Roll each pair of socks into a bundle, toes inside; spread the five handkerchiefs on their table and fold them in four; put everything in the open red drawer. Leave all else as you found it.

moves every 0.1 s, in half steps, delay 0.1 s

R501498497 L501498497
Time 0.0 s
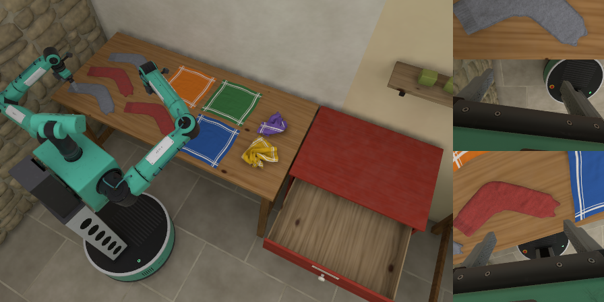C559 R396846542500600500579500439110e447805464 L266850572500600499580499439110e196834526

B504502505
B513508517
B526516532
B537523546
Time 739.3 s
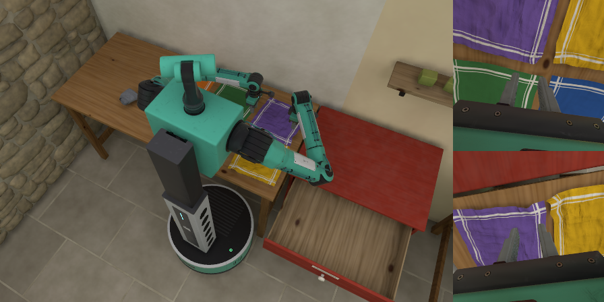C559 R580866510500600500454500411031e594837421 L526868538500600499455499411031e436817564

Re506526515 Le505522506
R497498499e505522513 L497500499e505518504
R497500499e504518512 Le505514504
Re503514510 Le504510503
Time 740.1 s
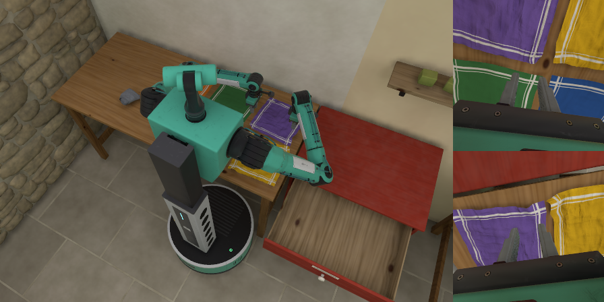C559 R580866510500600500454500411031e596844424 L526868538500600499455499411031e437823566

hold
R517510534e517478525 L522510534500502500500
R538522566500502500500e535452547 L545522567
R549526578500504500500e534444554 L555526577500502500500
R545526576e513464556 L552524575502504499500
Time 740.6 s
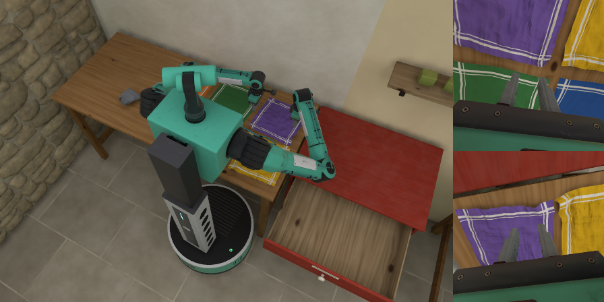C559 R584868517500600500454500411031e599840429 L531871545500600499454499411031e440822565

R540522569502502499500e494486559 L546522568
R535522563502504499500e486498556 L542522564501502497500
R533522560e485498555 L539522559501502497500
R531524556502502499500 L539522554502504499500
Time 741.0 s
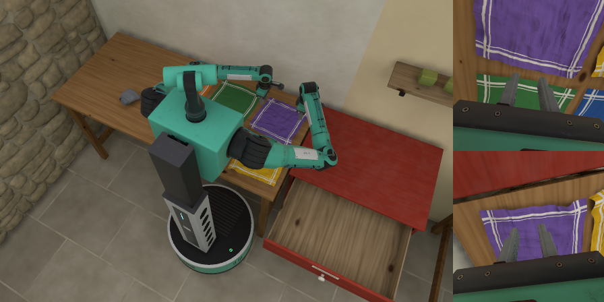C559 R593874532500600500452500412031e600835440 L541877561499600499452499412031e448820563

R527524549 L534522550502504499500
R525522544501502497500 L530522545
R520520539499504498500 L525522539501502497500
R516520535 L521522532
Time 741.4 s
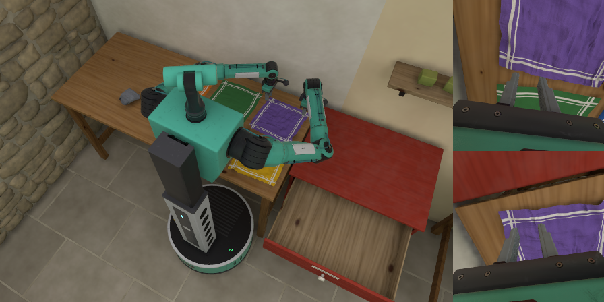C559 R600879542500600500451500413031e597834450 L548881571499600500450499413031e457819559

R513522525502502499500 L515522526502504499500
R509522518502502499500 L512522519
R507520514 L507520514
R504520512 L504520512
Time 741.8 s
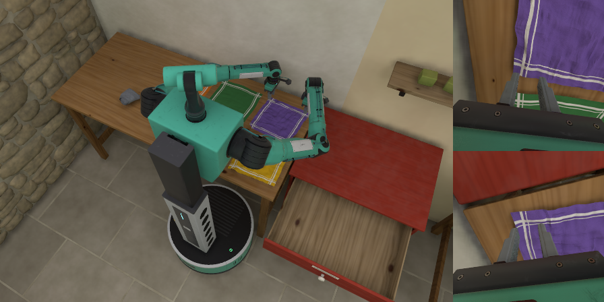C559 R603885549500600500449500414031e594834456 L553887578500600500448500414031e464819555

R503520510 L502520508
R502520508 L501522506
R501518506 L500520504
R499518503 L499518503
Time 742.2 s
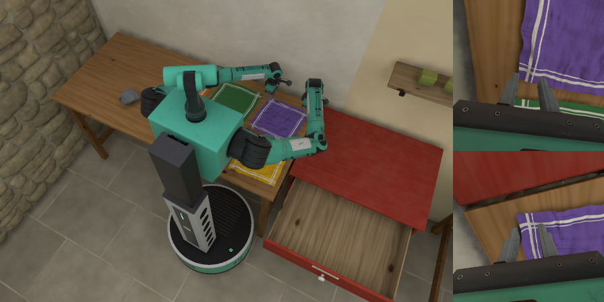C559 R605890552500600500449500414031e592835459 L554893581500600500448500414031e467820553

R498510501 L498510501
hold
R497496499
hold
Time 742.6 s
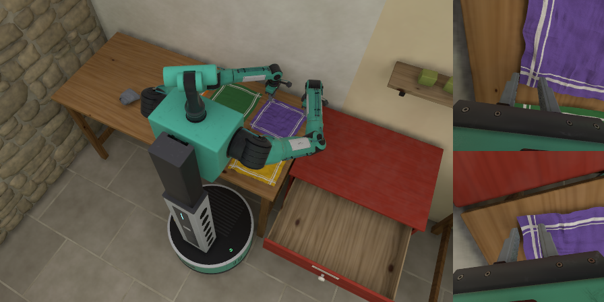C559 R605893553500600500449500414031e591835460 L555896581500600500448500414031e468821551

hold
hold
L496496500
R496496500
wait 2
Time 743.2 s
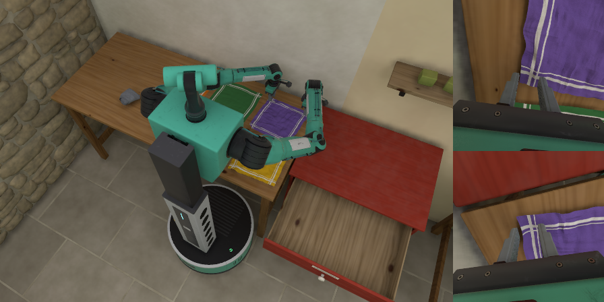C559 R605893553500600500449500414031e591835460 L555895581500600500448500414031e468820551

hold
R496506497 L496506497
R496514497 L496514497
R494518496 L496518497
R494518496 L495518496
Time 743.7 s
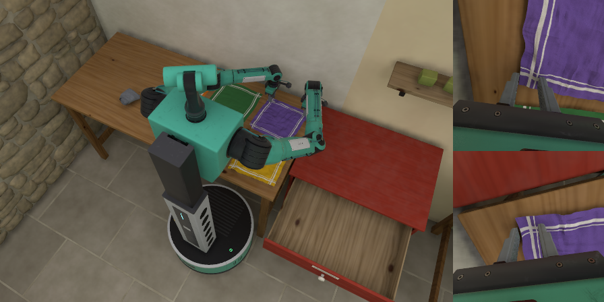C559 R605895553500600500448500414031e590836460 L555898581500600500448500414031e468821551

R495518496 L495518496
R495516496 L495516496
R495508496500500500497 L496508497500500500497
R496502497500500500509 L496504497500500500509
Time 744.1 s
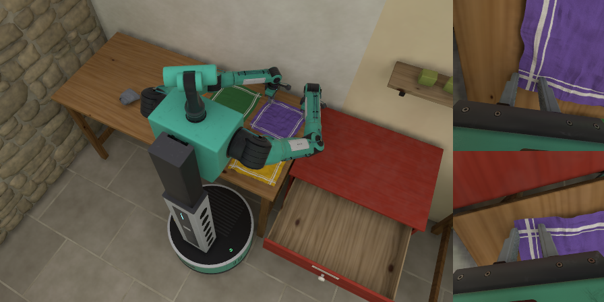C559 R604899552500600500449500414031e589838460 L554901581500600501448500414031e469823549

hold
hold
L496504500499500498500
hold
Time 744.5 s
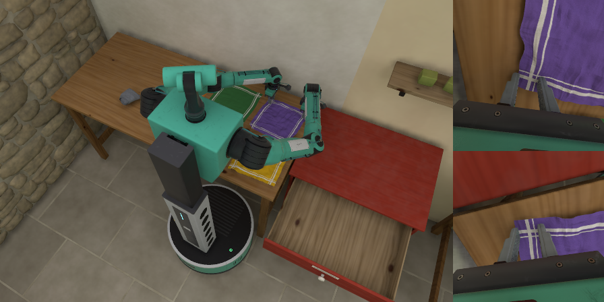C559 R604899552500600500449500414030e589838460 L554901581500600501448500415030e470823549

hold
hold
R498504501
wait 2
R499504498
R499504498500500500494 L496504497500500500493
